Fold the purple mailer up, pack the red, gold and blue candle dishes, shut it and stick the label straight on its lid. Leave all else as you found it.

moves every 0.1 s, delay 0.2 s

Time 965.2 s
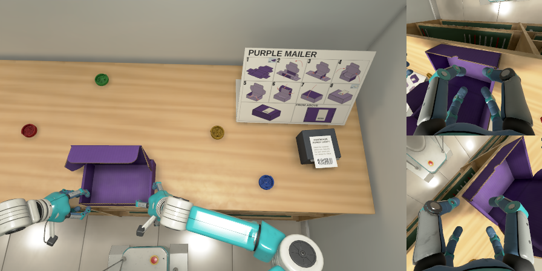C570 R466723277460588526507475597072t500458623i542500623m500543624r458500623e552670233 L410723278540588524438546436043t500528623i529500624m500472623r472500623e324695238

L499498497
R499498497
hold
hold
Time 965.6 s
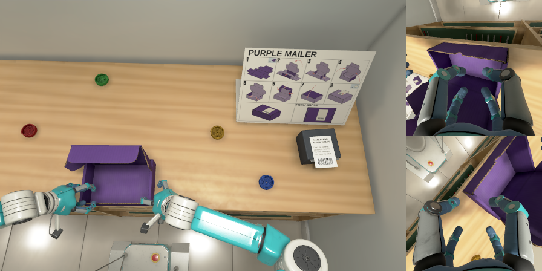C570 R466723278461588526508475596072t500458623i542500623m500543624r458500623e553671234 L411723279540588524437546437043t500528623i529500624m500472623r472500623e324695241

hold
hold
hold
hold
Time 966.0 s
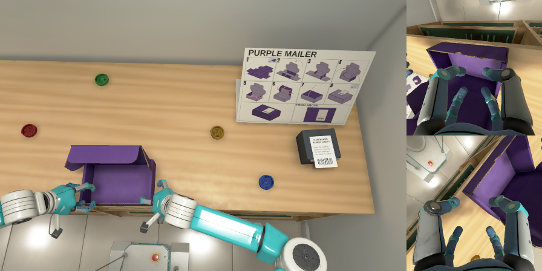C570 R466723278461588526507475597072t500458623i542500623m500543624r458500623e552671234 L410723279540588524438546437043t500528623i529500624m500472623r472500623e324695240

hold
R525502506499499496500 B500500500
R550505512498497493500t500499500i501500500r499500500
R561506514498497492500
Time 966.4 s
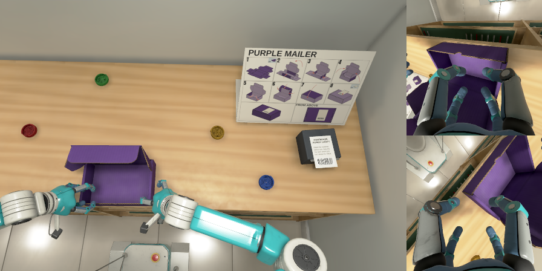C570 R473724280464590524505476597072t500458623i542500623m500543624r458500623e554669233 L410723279540588524438546437043t500528623i529500624m500472623r472500623e324695240

R560507512498497492500
R559507511498496492500
R559508510498496492500t500499500i501500500m500501500r499500500
R561509508498497491500
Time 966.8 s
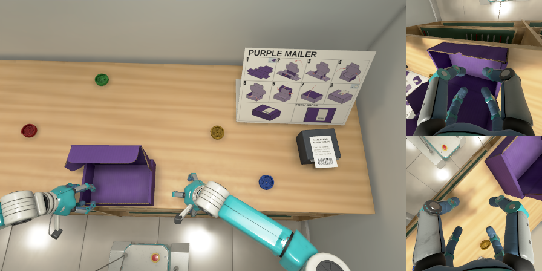C570 R497727284472594520498479598072t500457623i543500623m500543624r457500623e562659226 L410723279540588524438546437043t500528623i529500624m500472623r472500623e324695240

R561509508498497491500
R559509508498496491500
R559509508498496491500t500499500i502500500m500501500r498500500
R560508509498496490500e501494500
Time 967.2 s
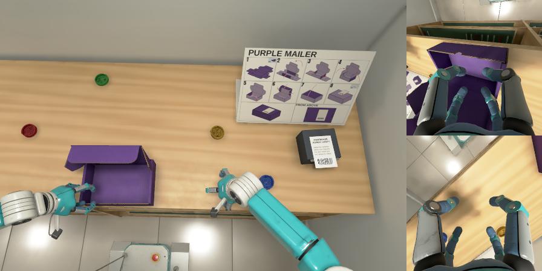C570 R523732288484597515490483598074t500456623i543500623m500543623r457500623e566655221 L410723279540588524438546437043t500528623i529500624m500472623r472500623e324695240

R558508510498495489500t500498500m500502500r498500500
R553506514497495487500
R544504516497495487500t500499500
R525501511498496492500
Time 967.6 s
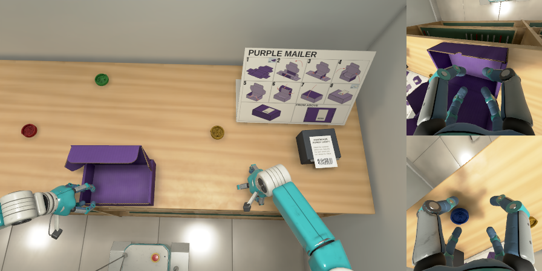C570 R549736293499599511481489598077t500455623i545500623m500545623r455500623e565654222 L410723279540588524438546437043t500528623i529500624m500472623r472500623e324695240

R508499503
hold
hold
hold
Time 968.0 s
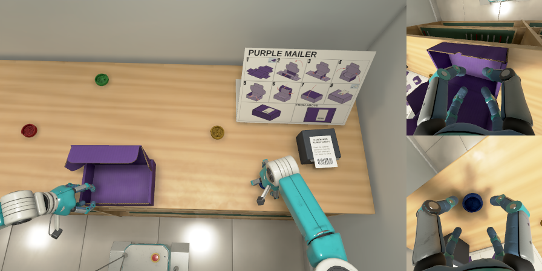C570 R556736295505599509477493597077t500455623i545500623m500545623r455500623e564655225 L410723279540588524438546437043t500528623i529500624m500472623r472500623e324695240

hold
R500499500
hold
R500499500
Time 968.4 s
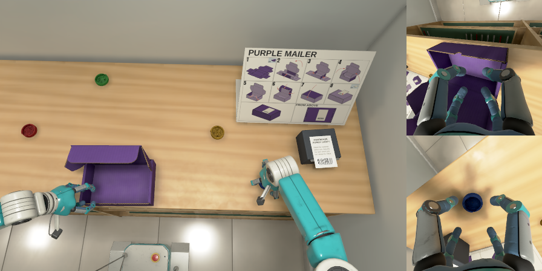C570 R556736296505599509478493597077t500455623i545500623m500545623r455500623e564655225 L410723279540588524438546437043t500528623i529500624m500472623r472500623e324695240

hold
hold
hold
R503516501
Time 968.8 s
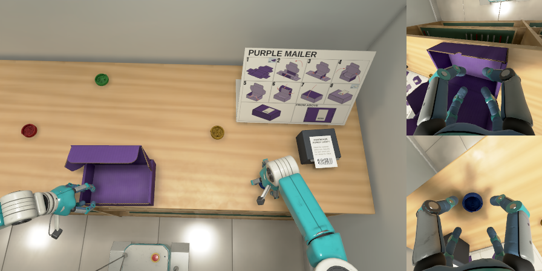C570 R556736296505599509478493597077t500455623i545500623m500545623r455500623e563655225 L410723279540588524438546437043t500528623i529500624m500472623r472500623e324695240

R506532503
R505533502
R502524501
R500514500
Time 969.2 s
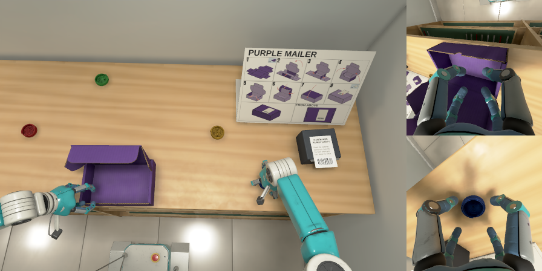C570 R557747297505600508478493597077t500455623i545500623m500545623r455500623e561662227 L410723279540588524438546437043t500528623i529500624m500472623r472500623e324695240

R500507500
R501503499
hold
R500500499500500499500
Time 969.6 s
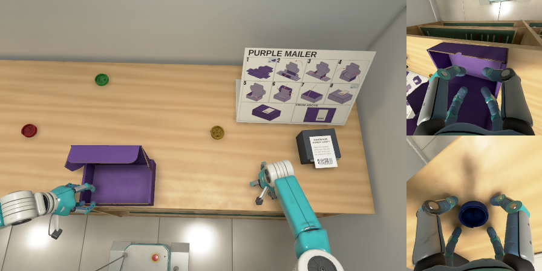C570 R558751297505600509478493597077t500455623i545500623m500545623r455500623e559665228 L410723279540588524438546437043t500528623i529500624m500472623r472500623e324695240

Rt500504500i496500501m500496500r504500500
Rt500512500i488500501m500488500r512500500
Rt500512500i488500500r512500500
Rt500512500i488500500m500488500r512500500
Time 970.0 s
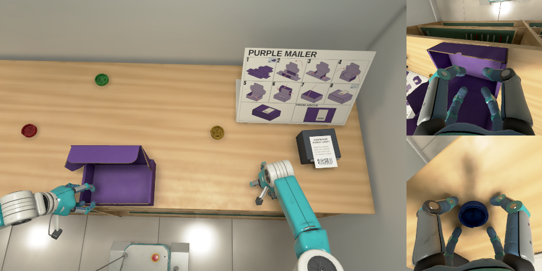C570 R557751297505599509478493597070t500459623i544500623m500542624r458500623e559665229 L410723279540588524438546437043t500528623i529500624m500472623r472500623e324695240

Rt500505500i489500500m500494500r505500500
Rt500505500i495500500m500494500r505500500
Rt500502500i498500500m500496499
Rt500506498i494500498m500491497r508500498
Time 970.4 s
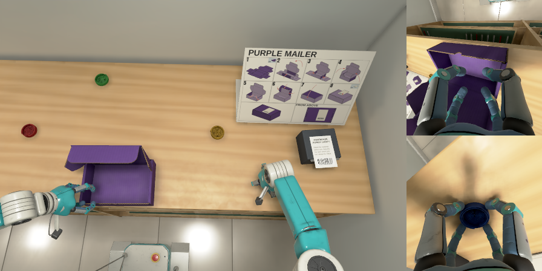C570 R557751297505599509478493597052t500468624i534500624m500533624r468500624e559665229 L410723279540588524438546437043t500528623i529500624m500472623r472500623e324695240

Rt500508497i489500497m500487496r511500496
R500496499m500488496
R500488498r509500497
R499475498
R499467498m500489497
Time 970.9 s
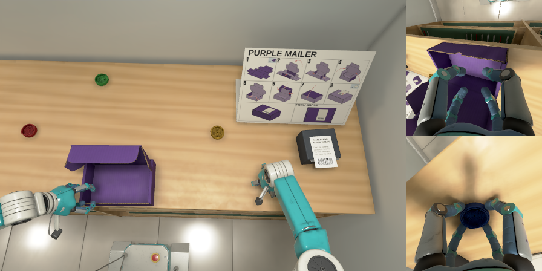C570 R558750297506599508478493597049t500469623i533500623m500532623r470500623e560664228 L410723279540588524438546437043t500528623i529500624m500472623r472500623e324695240

R499476499
R499490499
hold
hold
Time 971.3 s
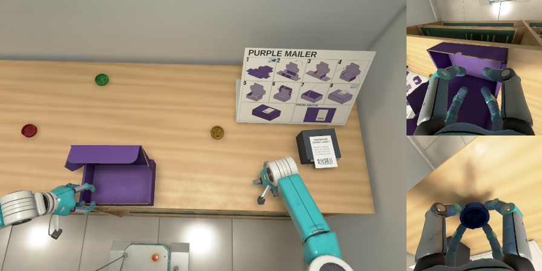C570 R557740296506599509477493597049t500469623i533500623m500532623r470500623e562658226 L410723279540588524438546437043t500528623i529500624m500472623r472500623e324695240

R478485491500495499500e505487496
R454472482500490499500e508479493
R443468480500489498500e505483496
R441472482500489498500e500489503
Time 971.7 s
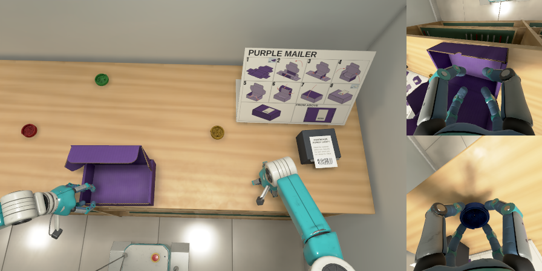C570 R551736294506599509472493596049t500469623i533500623m500532623r470500623e564653224 L410723279540588524438546437043t500528623i529500624m500472623r472500623e324695240

R440477485500490498500
R438480486500490499500
R436483488500490499500
R436485491500491498500
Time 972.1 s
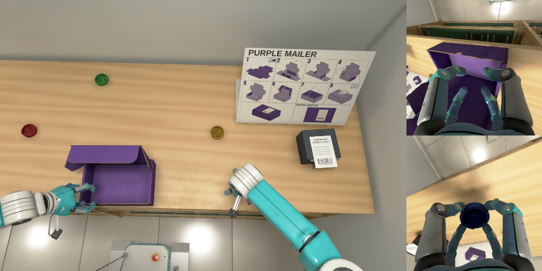C570 R525725287508599511457494590049t500469623i533500623m500532623r470500623e562651228 L410723279540588524438546437043t500528623i529500624m500472623r472500623e324695240

R435489493500491498500
R435491495500491499500e465511537
R435494498500492499500e459510538
R435496500501493498500
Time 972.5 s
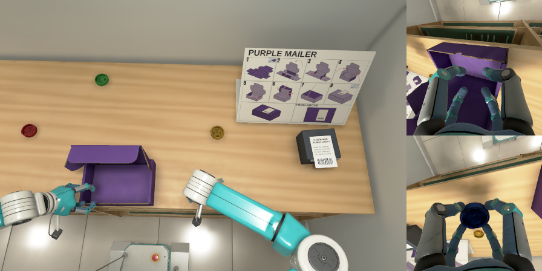C570 R493720284509599513443495582049t500469623i533500623m500532623r470500623e550656243 L410723279540588524438546437043t500528623i529500624m500472623r472500623e324695240

R434499504501493498500
R435500508500493499500
R440503511500493499500
R445505514501494499500
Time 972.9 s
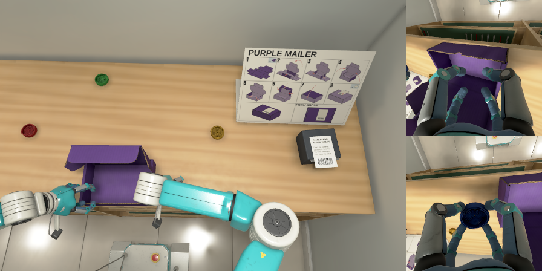C570 R467719285510598514436496577049t500469623i533500623m500532623r470500623e527661258 L410723279540588524438546437043t500528623i529500624m500472623r472500623e324695240

R451506518501495499500
R458506519501496500500
R476503512501497500500
R493500504
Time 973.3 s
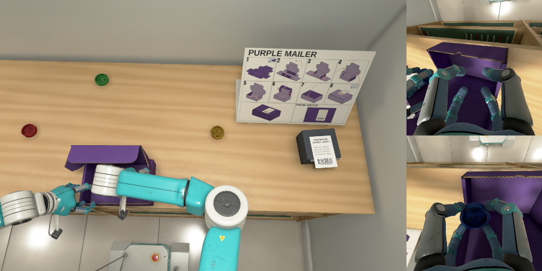C570 R444722292511598515430497571049t500469623i533500623m500532623r470500623e505663264 L410723279540588524438546437043t500528623i529500624m500472623r472500623e324695240

R500499500
hold
R500502499
R502520501e499508498
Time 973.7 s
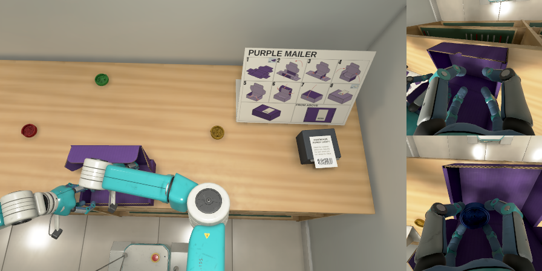C570 R440723295510598516428496570049t500469623i533500623m500532623r470500623e503663264 L410723279540588524438546437043t500528623i529500624m500472623r472500623e324695240

R504540504e496517495
R505549505
R505547504
R504536502
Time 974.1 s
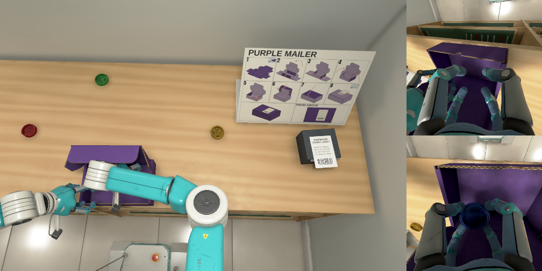C570 R441735296510598515429497570049t500469623i533500623m500532623r470500623e501670262 L410723279540588524438546437043t500528623i529500624m500472623r472500623e324695240

R503522501
R501511501
R500505500t500505499i492499498m501492498r507499499
Rt500502500i497500500m500497500r502500500
